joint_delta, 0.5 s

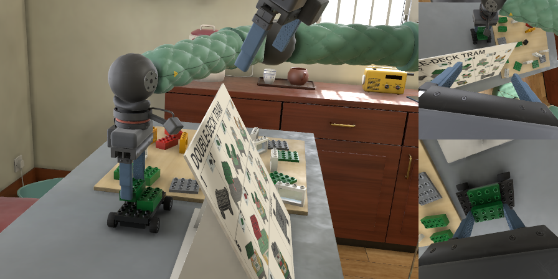R joints 92 0 -97 49 -85 86 -112, 981 149 66, 0 0 -100, 33 94 0, 62. L joints 96 60 -72 103 105 -83 6, 789 305 349, 26 -43 -87, -67 -73 16, 110. Torso joints 602. Base. Camera 997 1031 440, -17 -94 -30, -99 16 5

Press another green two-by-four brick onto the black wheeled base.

R494501498502497494502488 B500500500
